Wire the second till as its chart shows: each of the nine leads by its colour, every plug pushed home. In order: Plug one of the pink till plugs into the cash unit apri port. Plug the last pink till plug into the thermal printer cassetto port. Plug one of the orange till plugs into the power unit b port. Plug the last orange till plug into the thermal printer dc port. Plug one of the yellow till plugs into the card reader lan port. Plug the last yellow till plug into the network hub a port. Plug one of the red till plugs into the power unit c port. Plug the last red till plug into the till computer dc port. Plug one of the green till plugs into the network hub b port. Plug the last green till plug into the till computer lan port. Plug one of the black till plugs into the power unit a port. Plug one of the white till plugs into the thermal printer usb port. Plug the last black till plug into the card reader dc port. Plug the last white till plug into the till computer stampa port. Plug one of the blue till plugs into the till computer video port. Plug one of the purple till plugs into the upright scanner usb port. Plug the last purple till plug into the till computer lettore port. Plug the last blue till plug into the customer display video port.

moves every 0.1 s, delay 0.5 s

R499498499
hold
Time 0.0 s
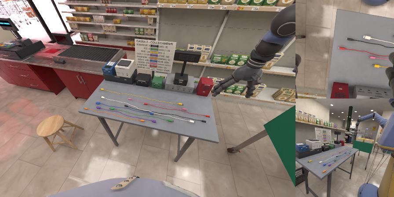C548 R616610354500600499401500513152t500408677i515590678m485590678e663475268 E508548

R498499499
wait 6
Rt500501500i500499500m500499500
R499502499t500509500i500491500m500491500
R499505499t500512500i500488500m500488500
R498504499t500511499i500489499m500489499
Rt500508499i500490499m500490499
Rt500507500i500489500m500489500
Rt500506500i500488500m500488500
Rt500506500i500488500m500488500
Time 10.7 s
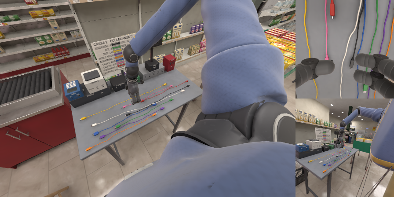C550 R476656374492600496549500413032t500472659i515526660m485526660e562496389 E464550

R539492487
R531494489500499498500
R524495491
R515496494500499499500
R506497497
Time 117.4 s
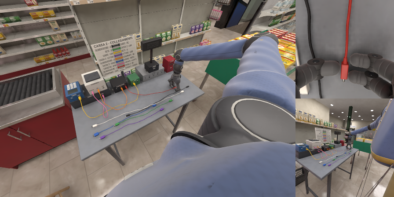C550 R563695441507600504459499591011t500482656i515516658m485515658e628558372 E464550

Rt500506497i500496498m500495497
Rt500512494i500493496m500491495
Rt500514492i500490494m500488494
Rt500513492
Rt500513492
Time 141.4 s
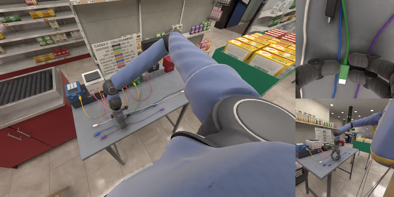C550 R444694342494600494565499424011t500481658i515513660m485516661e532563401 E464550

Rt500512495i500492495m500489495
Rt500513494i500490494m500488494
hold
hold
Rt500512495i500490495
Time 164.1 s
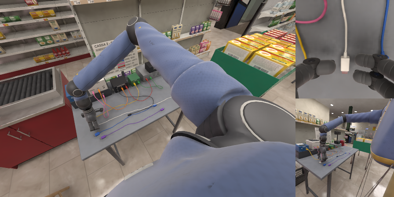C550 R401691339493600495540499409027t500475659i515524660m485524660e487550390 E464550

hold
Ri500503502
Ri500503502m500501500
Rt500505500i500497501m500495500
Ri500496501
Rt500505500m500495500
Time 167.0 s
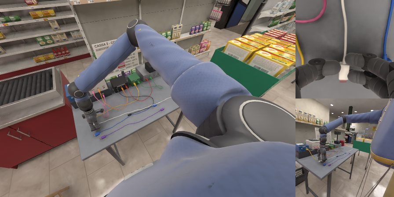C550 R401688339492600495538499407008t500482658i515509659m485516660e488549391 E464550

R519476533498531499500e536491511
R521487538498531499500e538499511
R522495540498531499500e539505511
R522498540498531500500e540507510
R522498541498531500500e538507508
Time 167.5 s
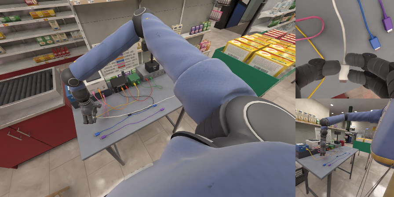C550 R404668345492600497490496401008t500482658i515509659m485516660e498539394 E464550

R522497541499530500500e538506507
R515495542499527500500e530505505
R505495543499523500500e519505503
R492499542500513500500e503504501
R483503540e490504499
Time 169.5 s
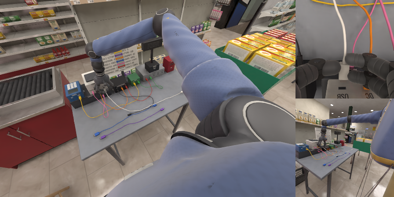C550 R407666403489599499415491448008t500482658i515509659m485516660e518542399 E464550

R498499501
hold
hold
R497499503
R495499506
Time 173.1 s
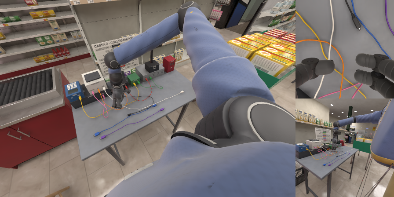C550 R449670370491600497499497400032t500472659i515527660m485527660e551538401 E464550

R503509498500498500500
R501502499
hold
hold
R498506498500497500500t500504500i500495500m500495500
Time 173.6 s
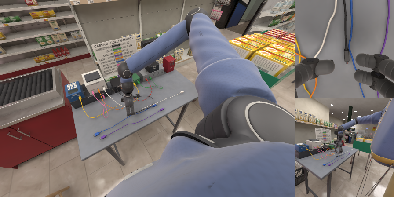C550 R462681364492600496534499406032t500472659i515527660m485527660e557544401 E464550

R497513498500494500500
R498517498500494500500i500495500m500495500e492510501
R498517498501495500500t500503500i500497500m500496500e492508501
R499514497501496500500t500499500i500500501m500499500
R500510498t500501498i500498499m500497498
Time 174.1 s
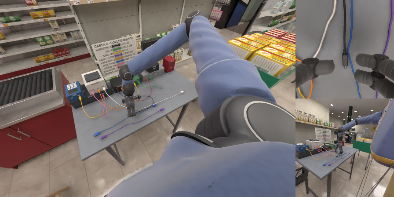C550 R462684364492600496536499407031t500473659i515526660m485526660e557545401 E464550

R500504500t500502500i500499500m500499500
R499500501500501500500t500502499i500497499m500498499
R497498503500503500500t500505498i500496498m500496499
R496499505500504500500t500501500i500500501m500500501
R496499507500505500500t500500501i500501501m500501501
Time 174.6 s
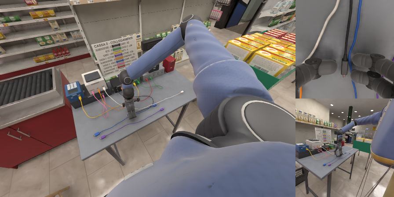C550 R462693363493600496544499410022t500476659i515521660m485521660e553549402 E464550

R496499507500506500500i500502501
R496498507501505500500
R496499507501505500500m500501500
R497501503
R499504499
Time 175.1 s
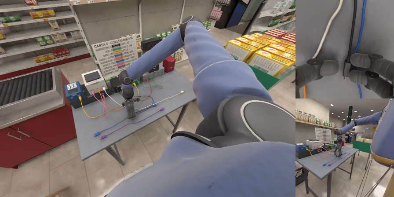C550 R460693366493600496539499408017t500479658i515519660m485519660e553550402 E464550

hold
R500500499
hold
hold
R501500499t500505500i500496501m500495500
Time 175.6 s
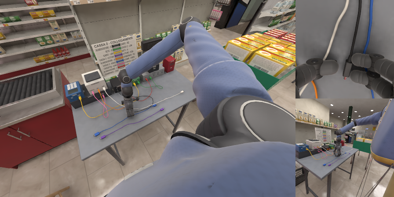C550 R459694369492600497533499405019t500479659i515520660m485520660e552551402 E464550

R502500500
Rt500505500i500496501m500495500
R501500499t500504500i500496501m500495500
Ri500496501m500495500
Rt500498500i500495501m500499500
Rt500502498i500498499m500497498
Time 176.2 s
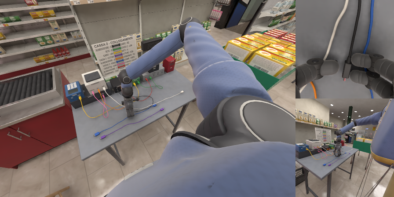C550 R459695369492600497533499405013t500482659i515517660m485517660e553551402 E464550

Rt500508495i500494497m500493496
Rt500513493i500491495m500489494
Rt500513493i500490495m500489494
R500499499
Rt500513492m500488494
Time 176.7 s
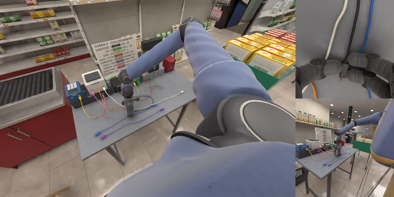C550 R460694369493600497533499405008t500483659i515513660m485514661e553551402 E464550

hold
hold
hold
R500491499
R499482499500501501500e505490500
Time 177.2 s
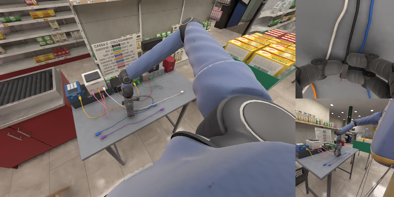C550 R460695369492600497533499405005t500486658i515513659m485513660e553551402 E464550

R494474497500504501500
R488469495501507500500
R476469492502511500500
R464471490502514500500e467485501
R452478487503517499500e447490500
R443483485503519499500e437494498
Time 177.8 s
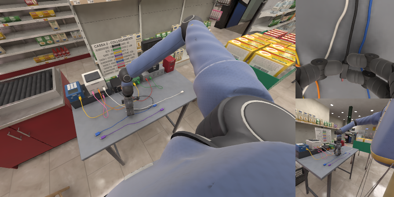C550 R459689369491600497530500405005t500486658i515512659m485513660e554548401 E464550

R439486484503520500500e431497494
R439487484504521500500e431498491
R440488483504521499500e430499487
R439487484503520499500e432497483
R438487484503520499500e433498479
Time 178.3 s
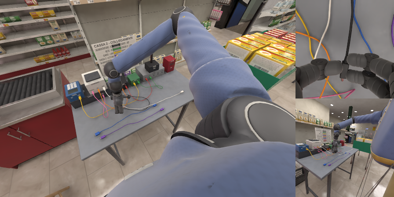C550 R438675364492600504503504400005t500486658i515512659m485513660e532540401 E464550

R439488484504521499500e433501475
R439487484504521498500e433502471
R439488487504520498500e436503468
R439491495503520498500e442505467
R442495505503520498500e446504465
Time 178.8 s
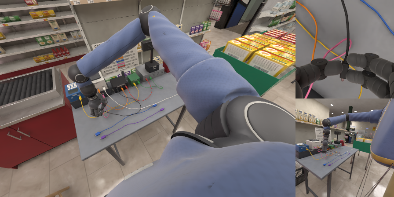C550 R406669356497599511465510407005t500486658i515512659m485513660e494538393 E464550

R451498518503518498500e453492465
R461501527503515499500e457482464
R471502531502511500500e467480469
R479503528501506501500e478492479
R486502524501502501500e488503489
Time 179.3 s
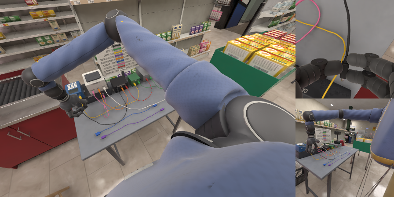C550 R374665353507598516433516428005t500486658i515512659m485513660e461540375 E464550

R491502518e492509494
R496501510e496506497
hold
hold
hold
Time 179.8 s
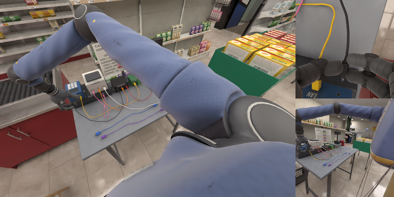C550 R359667368512598516421519442005t500486658i515512659m485513660e446533361 E464550

hold
hold
R501500499
hold
hold
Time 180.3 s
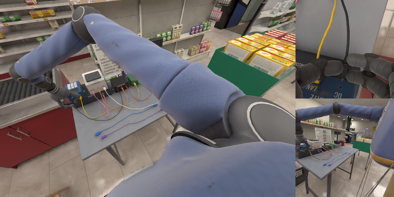C550 R358667370511598517421519441005t500486658i515512659m485513660e446534361 E464550

hold
R497498504
R494498508
R494499508
R495499506
R497499504
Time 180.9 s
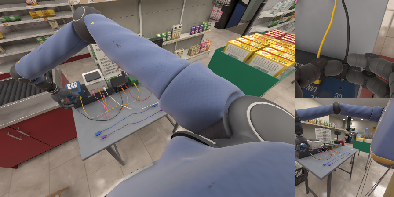C550 R358667370511598517421519441005t500486658i515512659m485513660e446534361 E464550

R498498503
R499498501
R499498500
hold
hold
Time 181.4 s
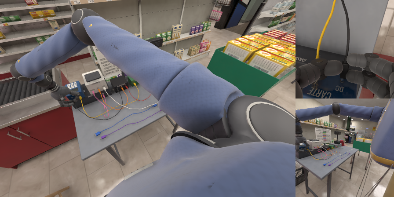C550 R355667375511598517421519441005t500486658i515512659m485513660e444535360 E464550

R499498500
R498498502
R496498505
R495498507
R495498508
R495498507
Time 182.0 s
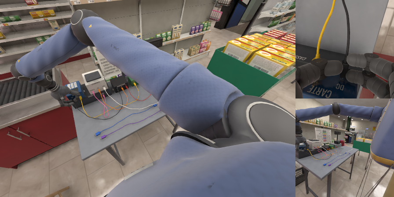C550 R355668375511598517421519441005t500485658i515512659m485513660e444536360 E464550

hold
hold
hold
R499498501i500490496
R500498499t500509494i500495497m500493495
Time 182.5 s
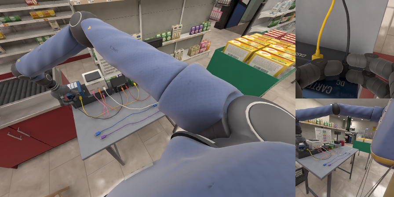C550 R353668377511598516421519441005t500485658i515512659m485513660e442537359 E464550

R500499499t500497499i500506500m500504499
R500498499t500487500i500511500m500510499
R500496498t500484502i500512501m500512500
R500494497t500486502i500513502m500515501
R502488495t500494501m500515501
R505482491m500509501
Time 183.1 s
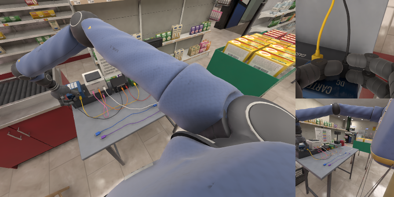C550 R354668377511598517421519441005t500485658i515512659m485513660e443537359 E464550

R509477484t500500499i500502500m500502500
R514477475m500497500e507480503
R520481466500502500500
R526489459499505500500
R538497462499508500500t500501500e519493515
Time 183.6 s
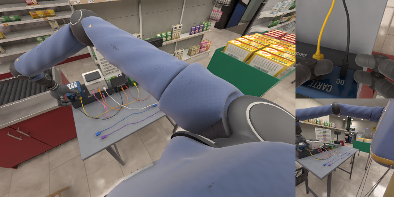C550 R354665376511598517421519441038t500469659i515528660m485531660e445533360 E464550

R551503472499511500500e526485518
R560505486498513501500e535489525
R564505498498513501500e547496533
R567506506498513501500e552503535
R566506510498513500500e552505532
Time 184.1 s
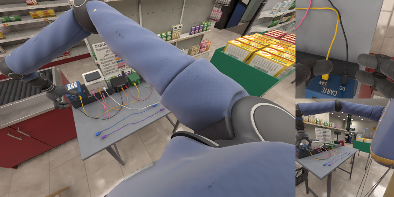C550 R365656360511598517418518445038t500469658i515529660m485529660e454524366 E464550

R564505515498513500500e555505530
R562505520499513500500e557507528
R561505523499513501500e561507526
R561506524500513501500e561505522
R561505524500513501500e563506519
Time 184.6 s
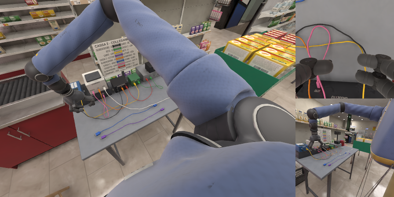C550 R398659357511599513408515465037t500470659i515529660m485529660e478520382 E464550

R560504522500512500500e565510517
R555504520500511500500e563515514
R550504518500511500500e558513510
R550504518500511501500e558510506
R554504520500511501500e564508503
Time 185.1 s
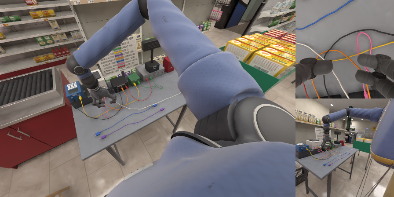C550 R431662369511599509401512488037t500470659i515529660m485529660e511522395 E464550

R559504521500512501500e567507499
R562504522501512501500e568507495
R562504522501513501500e569510492
R561504522501513501500e569511488
R561505522501512501500e568511484
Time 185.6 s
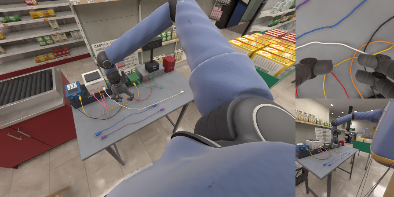C550 R460665380510599507401510509037t500470659i515529660m485529660e545527400 E464550

R561505521501512500500e567512481
R561503521501513500500e564513478
R561504521501513500500e563514475
R561505522501512501500e560515472
R561504522502512501500e555515470
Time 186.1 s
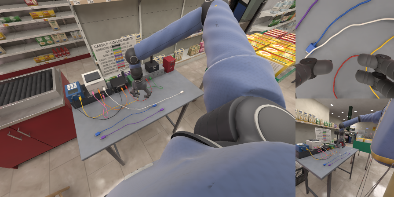C550 R492668393509600505405506532037t500470659i515529660m485529660e582531395 E464550

R561504522502513500500e554518468
R561505521502513500500e550522467
R561504522502513500500
R560504522502512500500
R557504520502512500500
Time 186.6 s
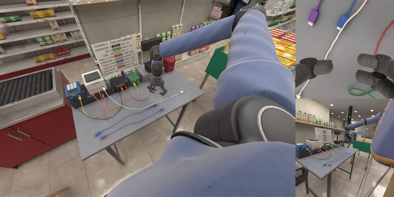C550 R525672406507600504415504553037t500470659i515529660m485529660e616538380 E464550

R552505518502511500500
R545507515502509500500
R536510512501508500500e513511485
R526512509501506500500
R515515505501504499500
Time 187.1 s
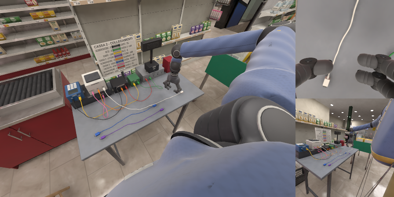C550 R557675419507600504430502571037t500470659i515529660m485529660e639549363 E464550

R506512501
R501505499
R500499498501500500500
R500498498
hold
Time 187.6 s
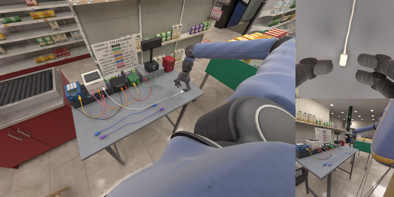C550 R577680426506600505442500581037t500470659i515529660m485529660e645553356 E464550

hold
hold
R498498498
hold
hold
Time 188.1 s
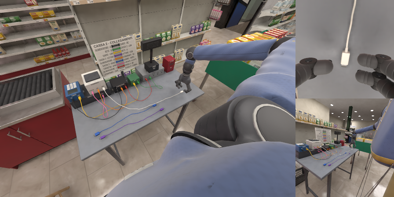C550 R578683427507600505442500582037t500470659i515529660m485529660e645553356 E464550

R500498499
hold
Rt500503500i500497500m500497500
R500505499500502500500t500504500i500495500m500495500
R500513499501504501500t500504500i500495500m500495500
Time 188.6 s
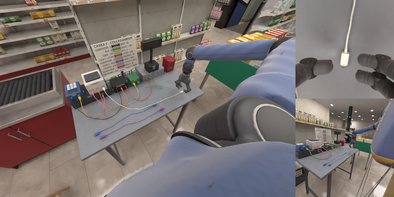C550 R578683427507600505442500582037t500470659i515529660m485529660e645553356 E464550

R500518499501505501500t500503500i500495500m500496500
R500519499501506500500t500503500i500497500
R499517499t500499500i500499500
R499512498t500503498i500497499m500496499e495504504
R500505498t500499500i500499500m500499500e498505500
R501500498500500501500t500503499i500497499m500498499
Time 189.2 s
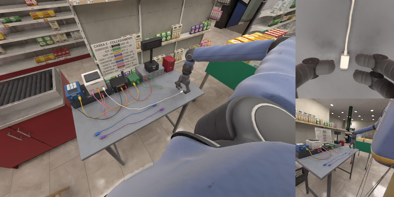C550 R578689427507600505446499584028t500474659i515524660m485524660e644553358 E464550

Rt500500501i500502501m500501500
hold
Rt500502501i500498502m500498501
Rt500505500i500496501m500496501
hold
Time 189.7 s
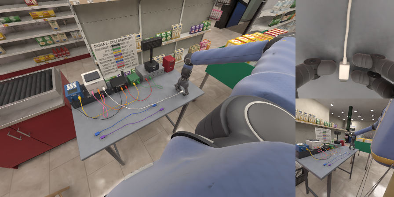C550 R578694427507600505449499586023t500475658i515521659m485521660e642554359 E464550

Rt500505500i500495500m500495500
Ri500496501m500495500
Rt500498500i500496501m500499500
Ri500496501
Ri500495500m500501499
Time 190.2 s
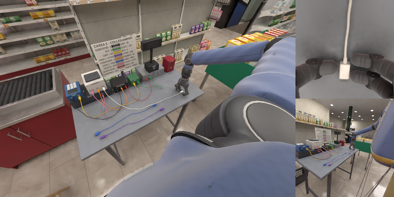C550 R578694427506600505449499586016t500480658i515518659m485519660e642554359 E464550

Ri500495500
Ri500496501
Rt500504499i500500499m500498499
Rt500509496i500497498m500493497
Rt500514493i500493495m500489495
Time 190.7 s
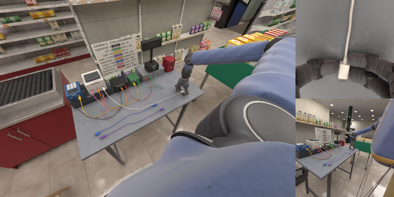C550 R578694427506600505449499586013t500479659i515512660m485517660e642554359 E464550

Rt500514493i500490495m500488495
hold
hold
Rt500513493i500490495
hold
